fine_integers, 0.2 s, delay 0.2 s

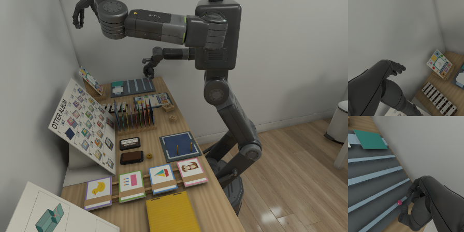R 423 -395 838, 0 0 -100, 78 -63 0, 9, tips 17 30 106, 18 64 108, 6 44 74, -10 40 66, -21 39 59. L 562 -7 1268, 1 -5 -100, -100 6 -1, 96, tips 15 12 123, 21 -106 124, 4 -106 125, -13 -107 122, -28 -104 102. Base. Camera 30 986 1419, 14 -83 -54, -99 -13 -5
42254,-39536,83806,-28341,-13550,-10,917,1719,3003,10626,1761,6444,10772,627,4396,7408,-994,4035,6577,-2124,3910,5945,56180,-676,126792,21352,-22634,702,9600,1509,1200,12308,2107,-10571,12421,399,-10626,12528,-1252,-10685,12156,-2814,-10442,10219,0,0,0

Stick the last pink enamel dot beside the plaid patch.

42549,-39002,82182,-28334,-13585,3,911,1721,2957,10671,1709,6459,10817,624,4409,7433,-999,4052,6583,-2066,3903,5912,56225,-629,126772,21345,-22623,716,9600,1509,1199,12309,2107,-10571,12422,399,-10626,12528,-1252,-10685,12156,-2814,-10442,10219,-3,6,-2
